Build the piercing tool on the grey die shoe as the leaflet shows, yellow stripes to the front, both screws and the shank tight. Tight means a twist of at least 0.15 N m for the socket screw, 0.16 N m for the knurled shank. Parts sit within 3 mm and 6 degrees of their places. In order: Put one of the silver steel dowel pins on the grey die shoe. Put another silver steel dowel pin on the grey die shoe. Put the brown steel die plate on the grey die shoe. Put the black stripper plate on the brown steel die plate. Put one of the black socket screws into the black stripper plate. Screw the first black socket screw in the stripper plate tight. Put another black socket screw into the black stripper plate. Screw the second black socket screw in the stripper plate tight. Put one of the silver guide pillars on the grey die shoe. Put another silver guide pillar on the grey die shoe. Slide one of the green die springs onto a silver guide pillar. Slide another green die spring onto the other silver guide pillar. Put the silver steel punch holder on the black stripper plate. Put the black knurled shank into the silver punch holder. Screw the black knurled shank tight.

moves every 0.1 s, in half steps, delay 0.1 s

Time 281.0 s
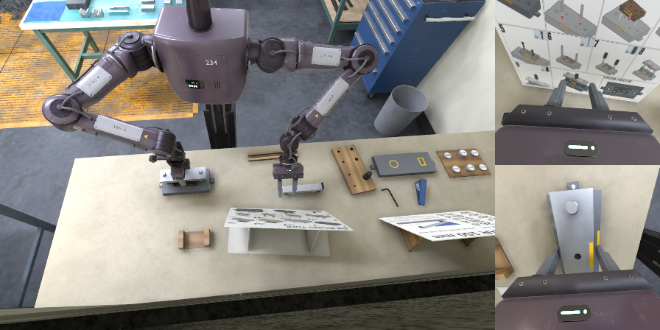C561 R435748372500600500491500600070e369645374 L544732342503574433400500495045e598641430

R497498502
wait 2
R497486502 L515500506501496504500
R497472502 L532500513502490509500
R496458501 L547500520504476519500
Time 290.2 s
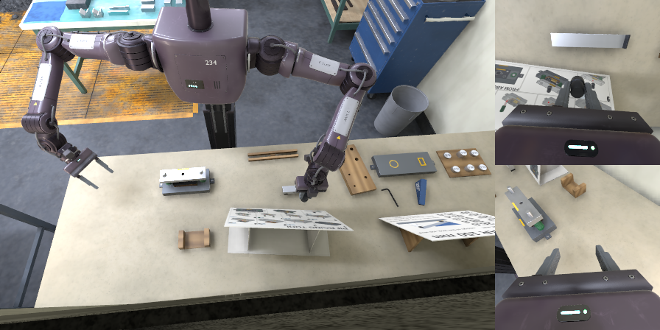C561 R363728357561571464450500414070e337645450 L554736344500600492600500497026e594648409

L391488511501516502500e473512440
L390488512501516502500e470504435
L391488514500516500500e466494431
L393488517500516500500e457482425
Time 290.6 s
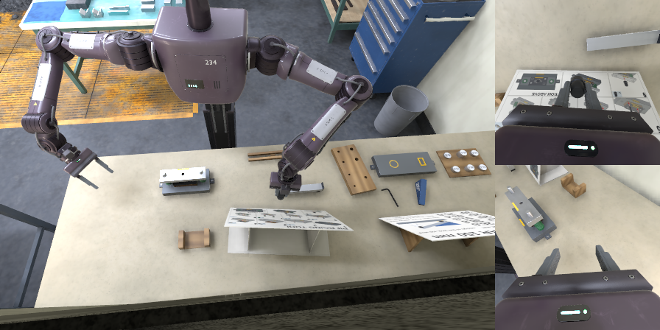C561 R363728357561571464450500414070e337645450 L529733346499600492599500485026e587649395

L393486517500516500500e445470419
L393486520500516500500e438466419
L392488523501516502500e426458420
L393488524501518502500e418464426
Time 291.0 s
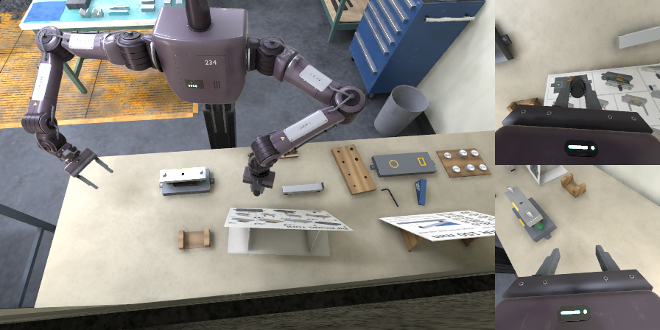C561 R363728357561571464450500414070e337645450 L505731350498600493596500473026e573641377

L396488525503518500500e408468434
L396490527503518500500e403472440
Re499498496 L397490529500518500500e402484448
L397488532500520500500e397496459
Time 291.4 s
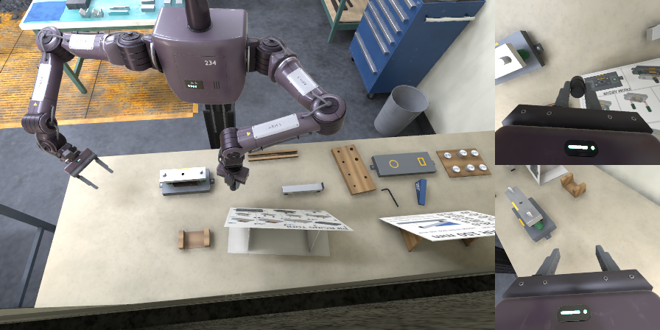C561 R363728357561571464450500414070e337644450 L484729354498600495592500461026e552636364

L398490533503524500500e392488468
L395488533503526500500e388474476
L399492535502526499500e389482485
L399494538502528499500e391496494
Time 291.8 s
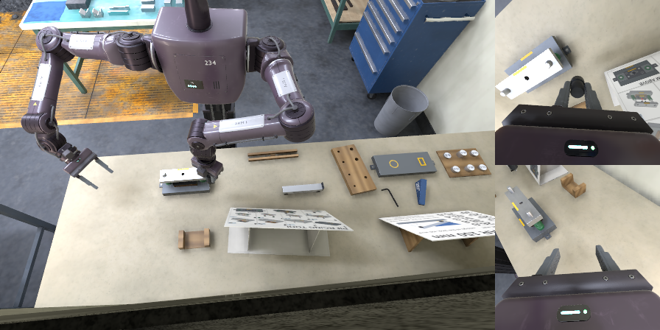C561 R363728357561571464450500414070e337645450 L461728361498600497584500445026e528632358

L400498539503528500500e392502503
L411504538504528499500e406508507
L431510534502526499500e415514513
L455516523500518500500e441512511
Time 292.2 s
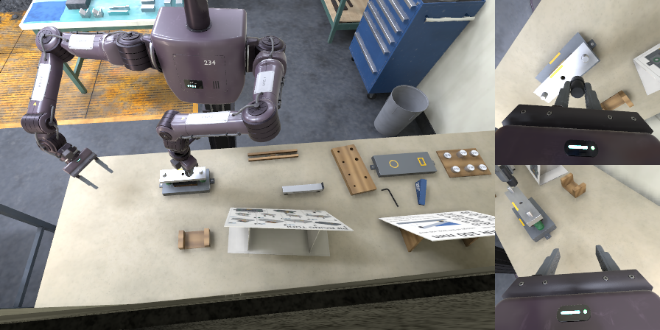C561 R363728357561571464450500414070e337645450 L440729369499600500570500429026e507634360

L478520514500510500500
L494520505
L501512502
L504504502
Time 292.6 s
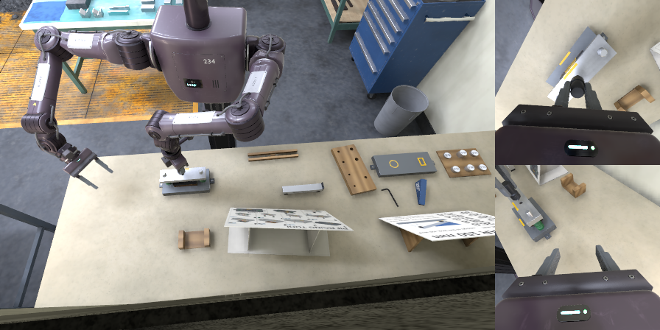C561 R363728357561571464450500414070e337644450 L435733371500600500565500424026e503636361

hold
hold
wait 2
L504498502
L506498501
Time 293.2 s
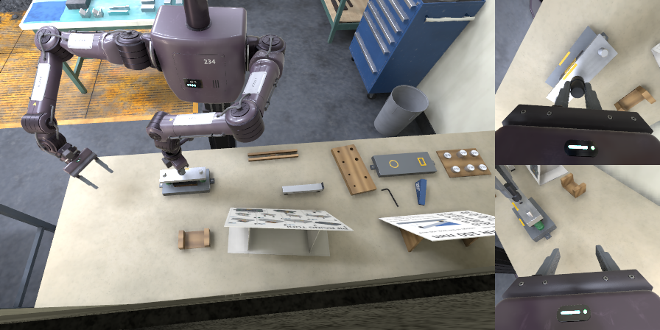C561 R363728357561571464450500414070e337644450 L435734372500600500565500424026e503636361

hold
hold
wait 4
L502500503
L504504505
